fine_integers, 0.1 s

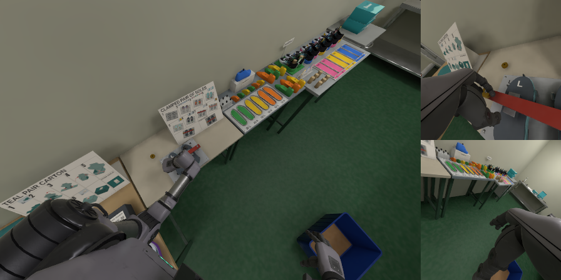R 297 -372 251, 0 0 -100, 100 0 0, 96, tips 15 -12 123, 26 105 124, 5 106 125, -16 106 122, -40 102 103. L 293 357 95, 1 1 -100, 50 -86 0, 20, tips 15 -22 124, 23 -70 125, 5 -44 66, -12 -42 58, -28 -40 53. Base. Head 32 64. Camera 213 33 949, 37 23 -90, 53 -85 0
29747,-37189,25112,22212,22209,18,9600,1502,-1206,12306,2592,10543,12444,500,10634,12532,-1610,10619,12174,-3972,10202,10318,29349,35720,9472,-30287,-8205,-103,2025,1481,-2150,12407,2253,-6995,12536,500,-4355,6580,-1163,-4177,5798,-2760,-3962,5252,0,0,0,5571,11156

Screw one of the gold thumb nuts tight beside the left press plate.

29614,-37276,25105,22209,22219,0,9600,1499,-1201,12307,2591,10539,12445,500,10631,12533,-1610,10615,12175,-3972,10200,10320,27561,34604,9318,-30275,-8280,-13,1894,1492,-2161,12408,2233,-6727,12492,500,-4353,6589,-1179,-4196,5841,-2783,-3954,5260,-13,-6,3,5569,11157
